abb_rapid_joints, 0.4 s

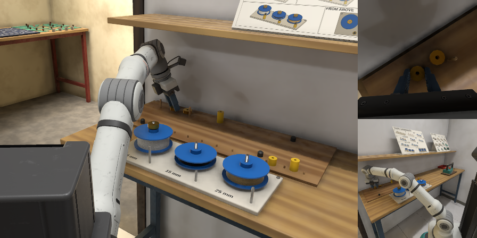R joints 12 41 48 -19 78 57, 740 -218 19, 15 -36 -92, -92 -39 0, 30. Torso joints 121. Base. Camera -397 -123 438, 92 -9 -38, -9 -100 3
MoveAbsJ [12.0,41.0,47.9,-19.2,78.1,57.0], vmax, fine, tool0;
g_MoveTo 30.3;
Set_torso [120.9];
Set_base [0.0,0.0,0.0];

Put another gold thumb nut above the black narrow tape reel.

MoveAbsJ [12.1,40.7,47.3,-19.1,79.0,56.6], vmax, fine, tool0;
g_MoveTo 19.8;
Set_base [0.3,0.0,0.0];
